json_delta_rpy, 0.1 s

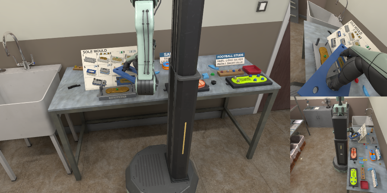R 153 -244 164, 1 4 -100, 71 -70 -2, 115, tips 23 4 151, 30 139 143, 5 156 143, -16 141 141. Base. Camera 180 1000 825, -7 -82 -57, -99 11 -4

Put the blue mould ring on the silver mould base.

{"arm": {"position": {"x": 8.1, "y": -1.5, "z": -2.6}, "rotation": {"roll": 0.2, "pitch": 0.3, "yaw": 4.3}}}
